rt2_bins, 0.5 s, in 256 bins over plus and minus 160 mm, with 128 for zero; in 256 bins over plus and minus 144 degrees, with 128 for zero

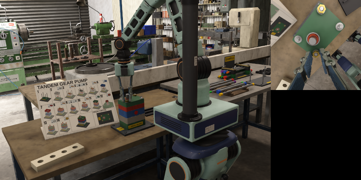R 404 101 193, 0 0 -100, -58 -82 0, 24. Base. Camera -723 800 608, 80 -54 -27, -57 -82 -5

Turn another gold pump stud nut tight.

0 128 128 128 128 128 92 228 128 128 128
